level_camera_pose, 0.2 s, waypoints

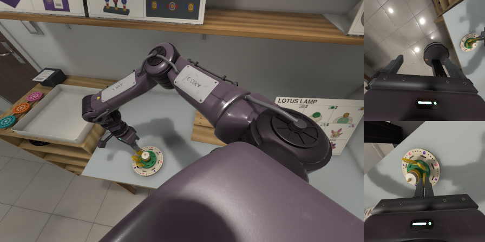R -214 621 292, 29 94 -18, -80 34 49, 3. L -460 295 -8, 0 100 0, 71 0 71, 110. Base. Head -45 54. Camera 716, 0 81 59, 100 0 0
R447655323529594482420534549003 L385574248500600500571500571110 B500500500 E500500

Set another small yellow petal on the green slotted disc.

R446656323529594482420534549000
